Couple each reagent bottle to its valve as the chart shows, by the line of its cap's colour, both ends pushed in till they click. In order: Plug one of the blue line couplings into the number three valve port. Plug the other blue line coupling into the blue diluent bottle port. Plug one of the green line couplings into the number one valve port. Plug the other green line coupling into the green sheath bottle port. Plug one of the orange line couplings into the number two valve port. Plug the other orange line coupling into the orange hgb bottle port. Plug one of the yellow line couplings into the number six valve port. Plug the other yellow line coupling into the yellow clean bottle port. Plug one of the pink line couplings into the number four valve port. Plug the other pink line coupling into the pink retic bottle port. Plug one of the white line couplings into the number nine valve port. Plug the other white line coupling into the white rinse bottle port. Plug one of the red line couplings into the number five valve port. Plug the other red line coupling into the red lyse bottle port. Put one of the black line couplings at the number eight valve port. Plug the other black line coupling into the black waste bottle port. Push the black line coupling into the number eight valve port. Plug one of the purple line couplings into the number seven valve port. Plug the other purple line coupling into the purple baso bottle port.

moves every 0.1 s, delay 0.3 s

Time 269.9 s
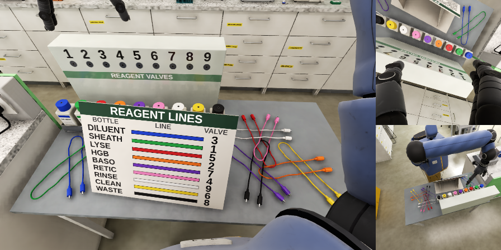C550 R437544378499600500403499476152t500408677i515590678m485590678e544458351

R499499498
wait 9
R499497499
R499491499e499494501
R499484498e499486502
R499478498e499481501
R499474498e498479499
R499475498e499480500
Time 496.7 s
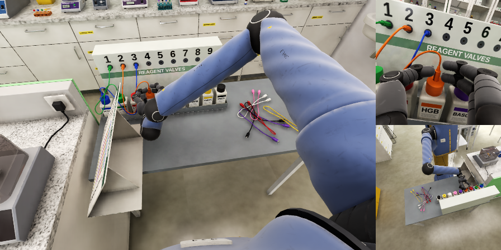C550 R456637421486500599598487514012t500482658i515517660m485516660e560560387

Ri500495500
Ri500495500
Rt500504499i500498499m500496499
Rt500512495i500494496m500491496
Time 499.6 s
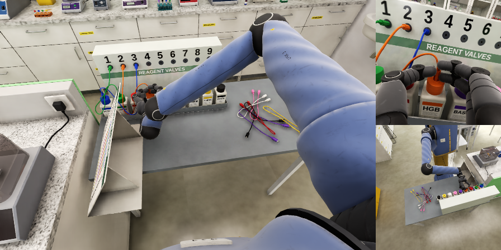C550 R455638422486502599598488514002t500485659i515507659m485512661e560561388

hold
R500507499
R500505499
R500502499e500499499
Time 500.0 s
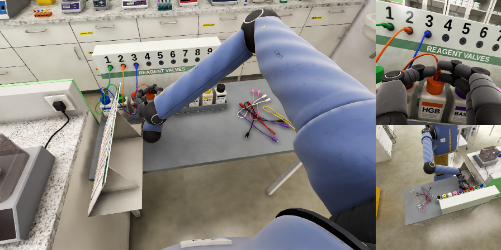C550 R456638422486496599598488514002t500485659i515507659m485512661e556559389

R500501499e499497499
R499500499e498498500
Re498499500
hold
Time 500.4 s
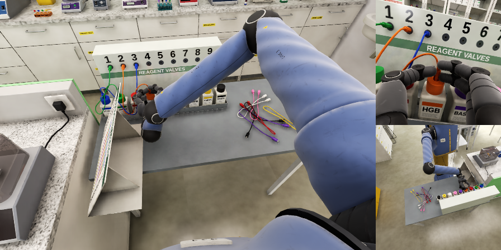C550 R456638421486497599598488514002t500485659i515507659m485512661e557559388

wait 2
Rt500516489i500489493m500485491
Rt500506495i500500497m500495495
Rt500494500i500512500m500507498
Rt500490500i500516501m500511499
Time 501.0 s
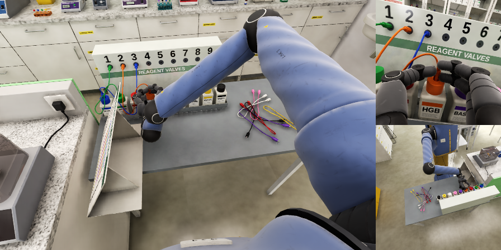C550 R456637421486497599598488514002t500485659i515507659m485512661e557559388

R500500499t500489501i500516501m500512500
Rt500493500i500509501m500508501
Rt500498499i500503500m500503500
hold
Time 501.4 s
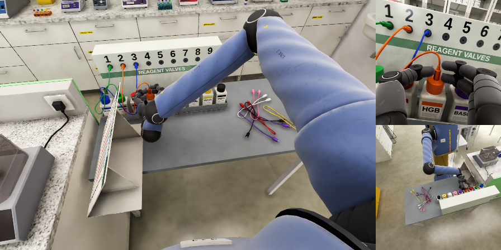C550 R456638421486497599598488514017t500479659i515518660m485519659e557559388

Rt500501500
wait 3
R499498498
R499498496
R500497492
R502496488
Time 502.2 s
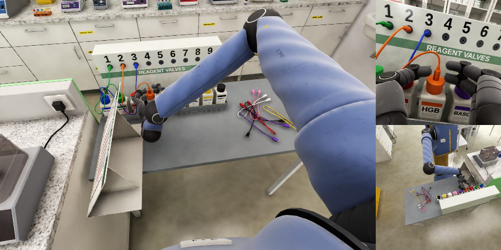C550 R456637421486497599598488514026t500475658i515524660m485524660e557559388

R502492485498501500500
R502485483495501499500e523510499
R502478484492501499500
R501471487489501499500
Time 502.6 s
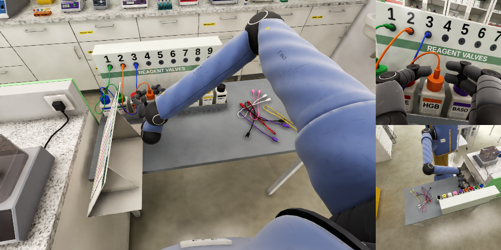C550 R457636417486498599598488514026t500475658i515524660m485524660e559560387

R504470489486499502500
R509473492484496506500e562535482
R509481494487494508500e554524481
R506490495492494507500e536507488
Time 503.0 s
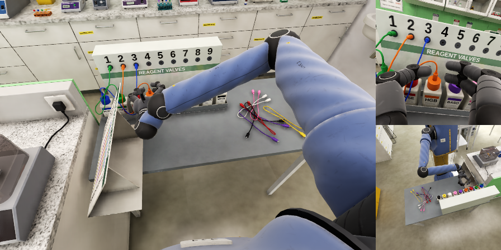C550 R458627411488514598599489513026t500475658i515524660m485524660e575572385

R503495496495495506500e525493494
R502497498496495505500e523493495
R503497498496496505500
R506497498496496505500
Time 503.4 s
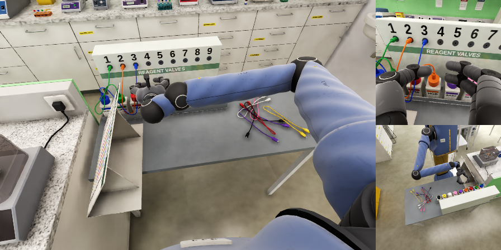C550 R461621409480531593598502520026t500475658i515524660m485524660e597589376

R505498497496496506500
R505497498496496505500
R502496497496496504500
R500497496496497504500
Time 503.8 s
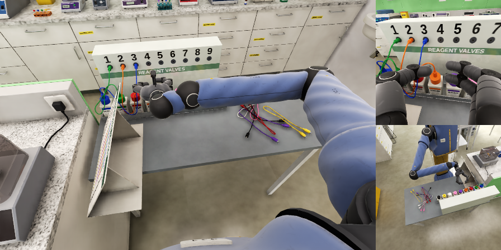C550 R463621409472535589596512525026t500475658i515524660m485524660e607595370

R500496497498497504500
R503496499498497503500
R502492500499498503500e497536475
R502497498497498503500e490548470
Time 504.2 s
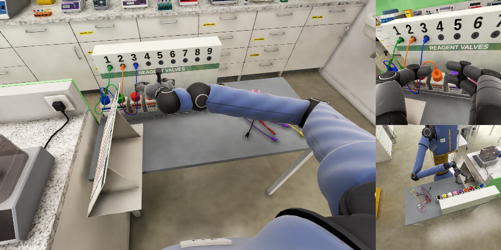C550 R464621408464539585593520530026t500475658i515524660m485524660e613620355

R505497500497498503500e490541471
R507498500498498502500e491534474
R505499499498498502500e490526481
R503498499497499503500e488520486
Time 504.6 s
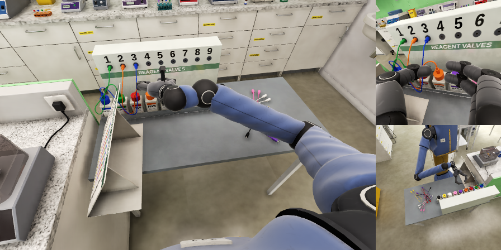C550 R466620408459541582591526532026t500475658i515524660m485524660e608641342

R504500499497499502500e488518486
R504500499497498502500e494511491
R504499499497498502500e502501498
R503499499497498502500e505497501
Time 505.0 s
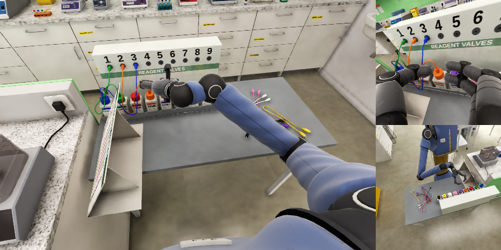C550 R468620408455542579589530534026t500475658i515524660m485524660e604649337

R502500499497499502500
hold
hold
R499498498
